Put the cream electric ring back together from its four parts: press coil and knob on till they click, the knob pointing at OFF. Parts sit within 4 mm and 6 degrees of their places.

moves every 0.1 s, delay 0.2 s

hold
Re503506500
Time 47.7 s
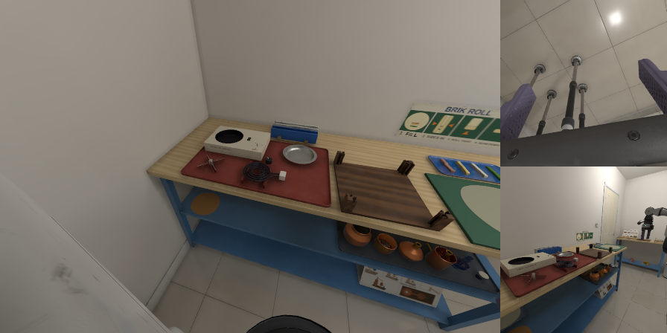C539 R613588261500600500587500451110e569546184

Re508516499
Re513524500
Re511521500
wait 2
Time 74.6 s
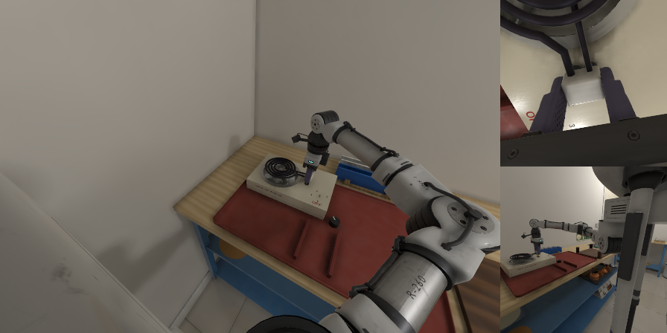C539 R558621377500600500550500587036e586569291

R500510500
R500509500
R500512500
R500513500
R500511500
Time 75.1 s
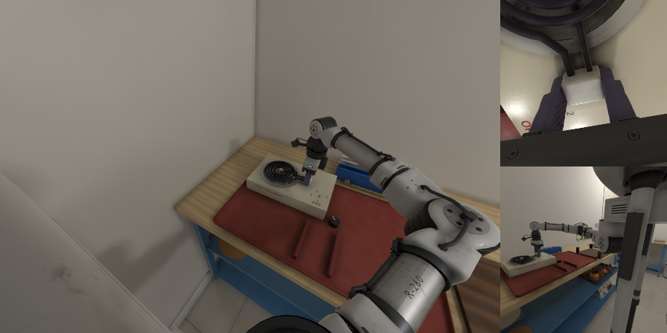C539 R558625377500600500550500587036e587571291

R500508500
R500504500
R500501500
R500498500
R500497500
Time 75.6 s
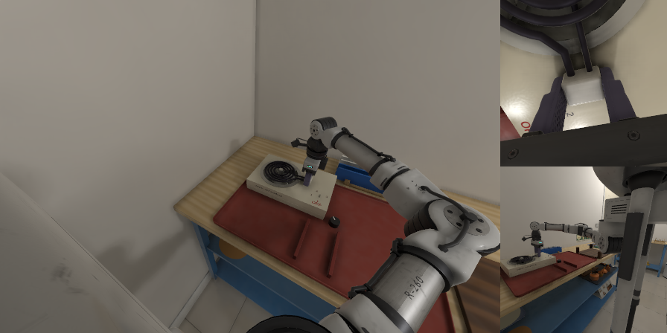C539 R558626377500600500549500587036e587571291

hold
hold
R500499500
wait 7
R500500500500500500513
hold
hold
hold
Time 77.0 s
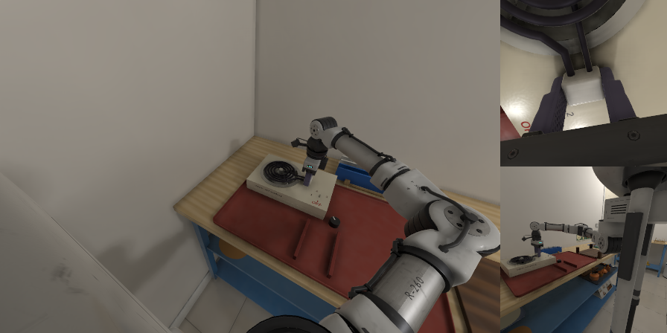C539 R558626377500600500549500587036e587571291

R500498500
R500489499
R500476499
R501463497500501500500
R503455493500503500506e499476494
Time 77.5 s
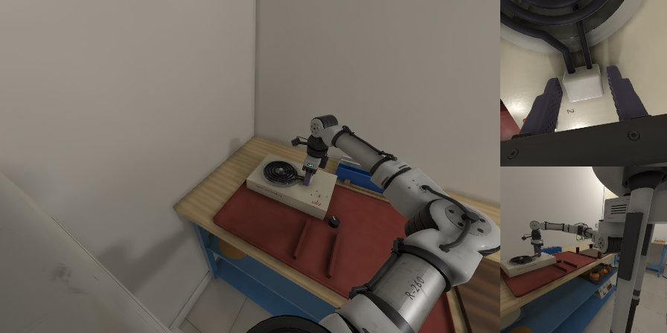C539 R557624377500600500549500587049e587571291

R509454480500507500500e505474482
R516461466499511500500e512478468
R522477453499516500500e519488455
R525494446499518500500e521495448
R526508444500519500500e521503443
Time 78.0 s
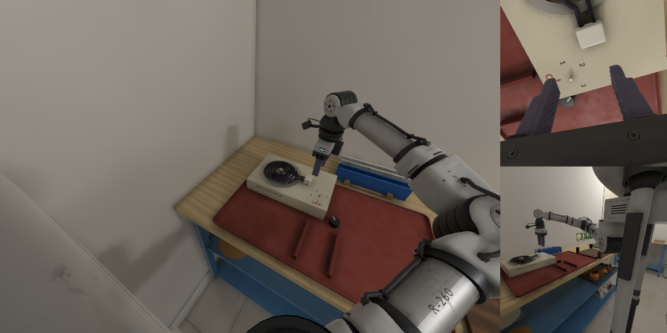C539 R562603367500600500559500581055e588560284

R524518448500518501500e518510444
R519535459499514501500e514517455
R514549471499510501500e510524469
R508553484499506500500e507526482
R504548492e505524489
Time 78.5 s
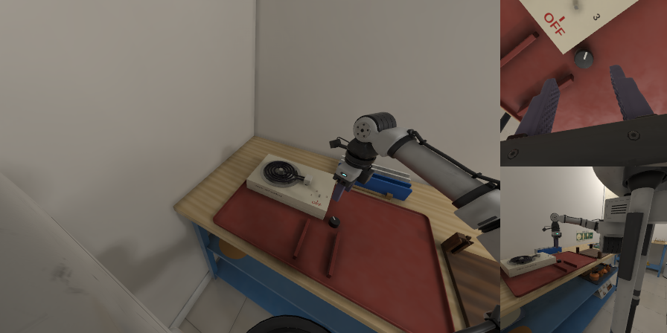C539 R574611343500600501579500561055e598563258

R502536497e503518496
R501524499e501510500
R500512500e500504501
Re500502500
hold
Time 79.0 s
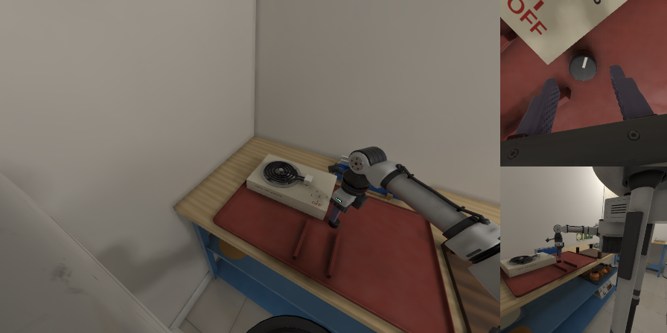C539 R575629340500600500582500558055e600573253

hold
R500501500500501500500
R500507500
R499514500
R499519500
R500520500
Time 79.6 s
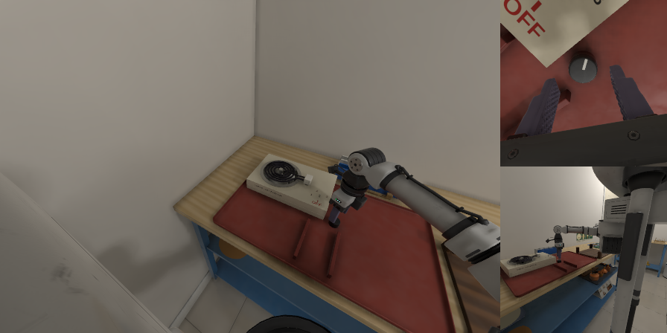C539 R575630340500600500582500557055e600573253

R500518500
R500514500
R500508500
hold
hold
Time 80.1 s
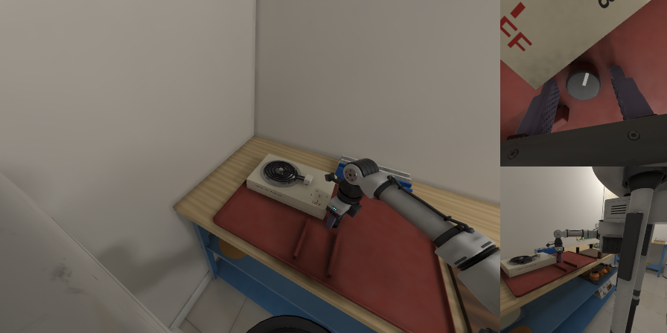C539 R575639340500600500582500557055e600578253

R500500500500500500460
R500500500500500500460
R500500500500500500460
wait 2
R500500500500500500460
hold
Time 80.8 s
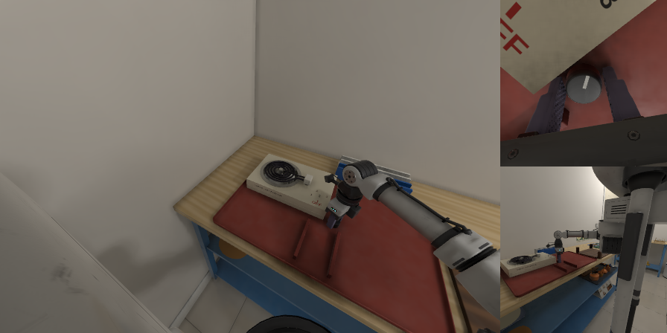C539 R575640340500600500582500557036e601579253

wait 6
R500500501
hold
hold
hold
R500489500e500492499
R499476500500499500500e499484501
R499458500500497500500e498477502
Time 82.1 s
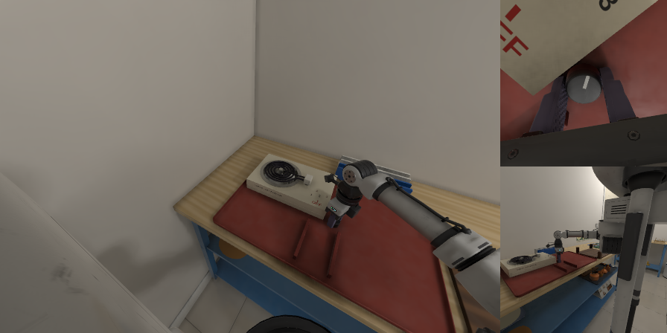C539 R575640340500600500582500557035e600579253

R498450502500492500500e498477502
R497454506500479500500e497480508
R495467509500466500500e497488512
R494481511500458500500e497496515
R493489511500456500500e498500513
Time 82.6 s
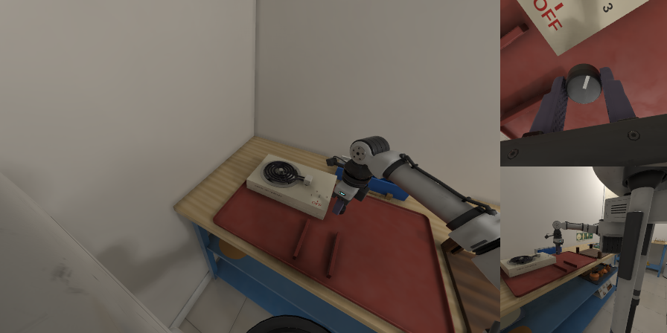C539 R574621342500600500569500572035e600570254

R494495511500457500500e498502513
R494498511500457500500e498503513
R494500511500457500500e498505513
R494501511500457500500e498506513
R494502511501457500500e498506512
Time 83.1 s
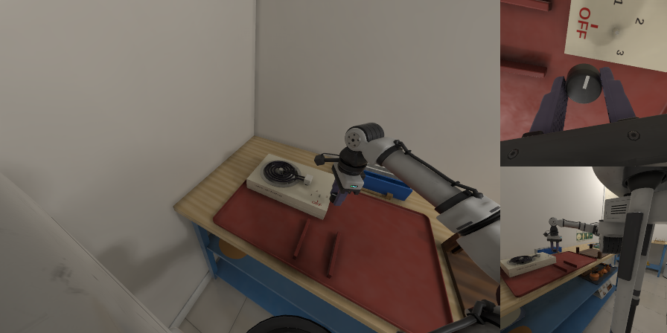C539 R571616347500600500510500600035e598569261

R493503511501457500500e498506511
R494503511500457500500e497505513
R494503511500457500500e497504512
R494503511500456500500e497505512
R494503511501457500500e497504511
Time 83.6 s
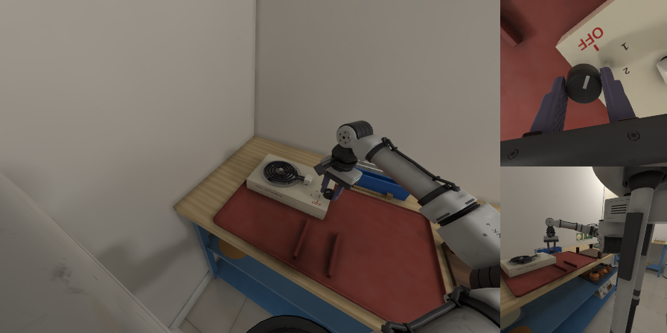C539 R568617352500600500439500580035e597572267

R494503511501460500500
R495502509500465500500
R496502507500473500500
R497501505500481500500
R499501502500490500500
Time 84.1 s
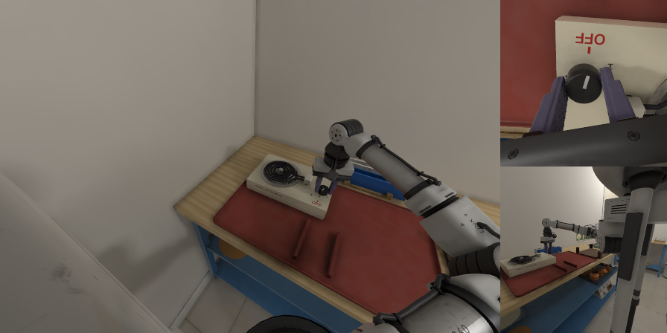C539 R565619358500600500401500516035e596574273

hold
R500500500
hold
hold
R500503499
R499506498
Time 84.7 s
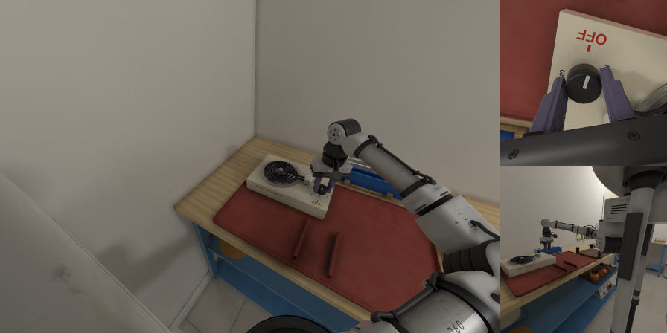C539 R564619359500600500400500504035e595575275

R499509498e501500497
R499511499e501502498
R500512500
R500512500
R500512500
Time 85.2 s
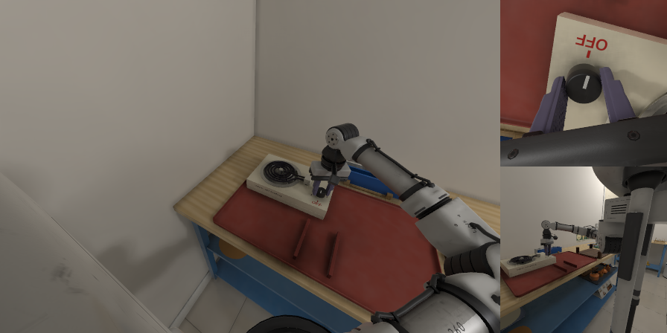C539 R564622358500600500400500504035e595576274

R500510500
R500511500
R500513500
R500513500
hold
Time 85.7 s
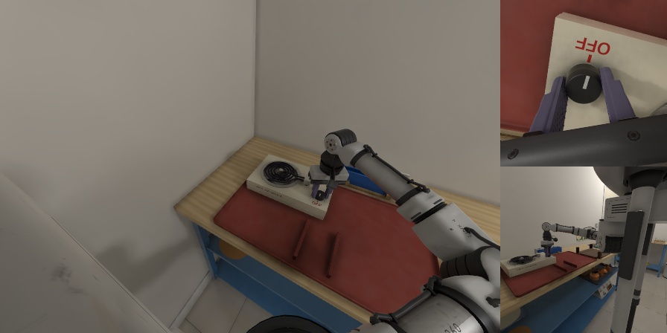C538 R564626358500600501400500504035e596579274

R500506500
R500502500
R500499500
R500496500
hold
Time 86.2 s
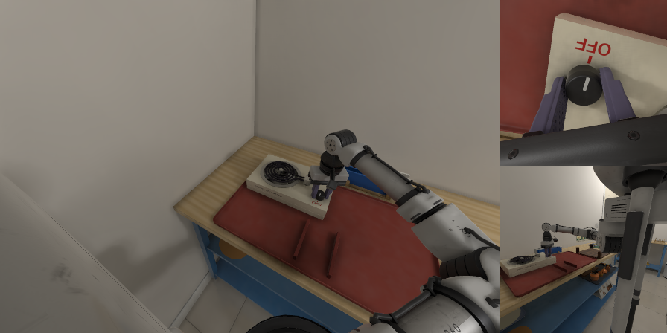C539 R564627358500600500400500504035e596579274

R500495500
hold
hold
hold
R500500499500500500500
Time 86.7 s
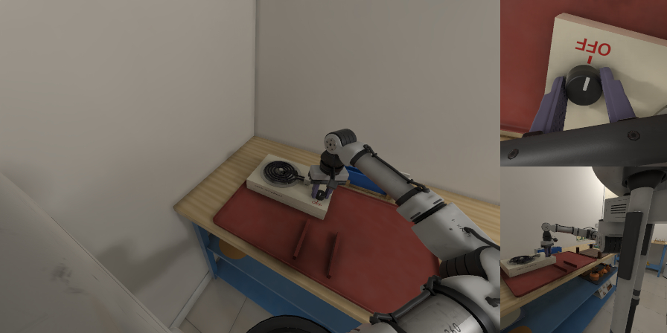C539 R564626358500600500400500504035e596579274

hold
hold
hold
R500500500
hold
hold
hold
R500500500500500500514
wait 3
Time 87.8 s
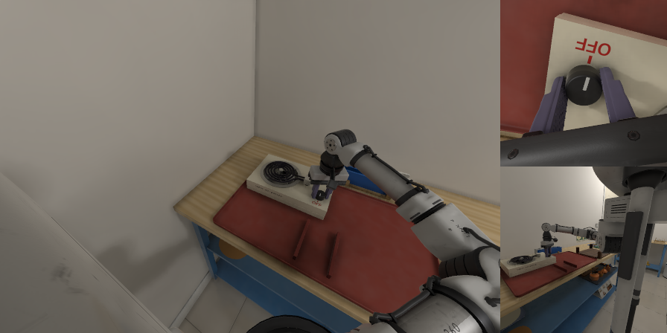C539 R564627358500600500400500504035e596579274

hold
hold
R500497500
R499486500
R498472498500500500540
R496459494500500500540e499475498
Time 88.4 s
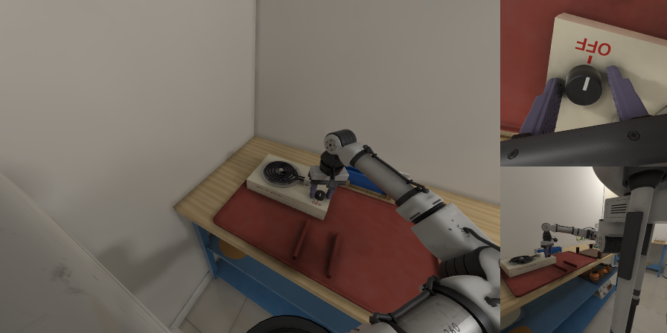C539 R564627358500600500400500504049e596579274

R494452489500500500540e499460491
R490452480500500500540e499459486
R488458475500500500540e500469483
R489470477500500501540e501483485
R492481484500500501527e500484487
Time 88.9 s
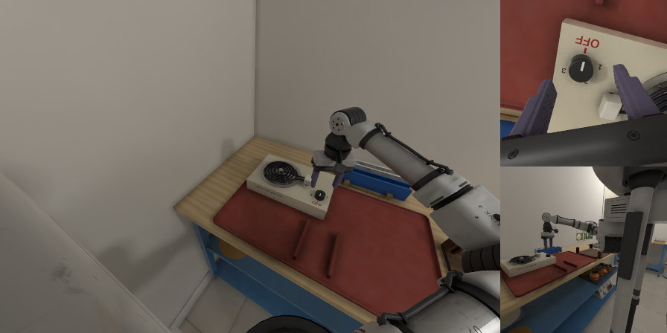C539 R562607354500600500400500504069e595566271

R495491492e499488493
R498497497
hold
hold
hold
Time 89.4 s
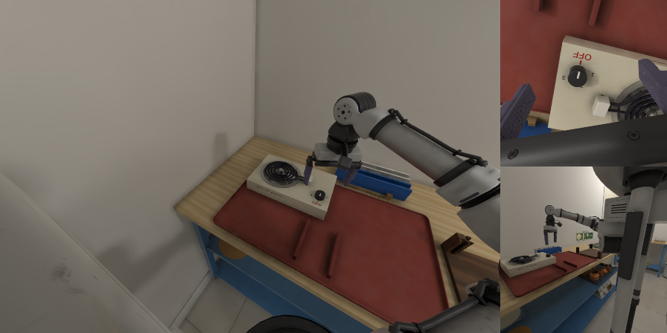C539 R559598347500600501400500504110e595558266

hold
hold
hold
hold
hold
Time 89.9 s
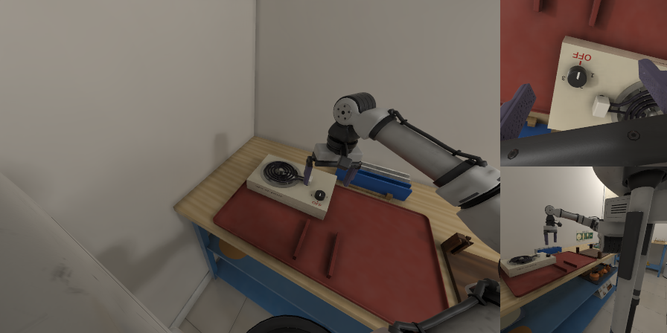C539 R559598347500600500400500504110e595559266

hold
hold
hold
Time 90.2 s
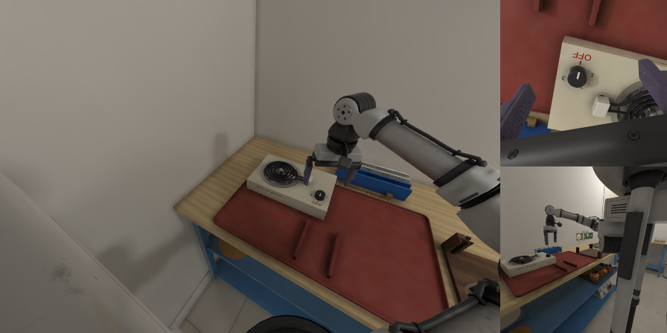C539 R559598347500600500400500504110e595559266

hold
hold
hold
hold
hold
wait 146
done
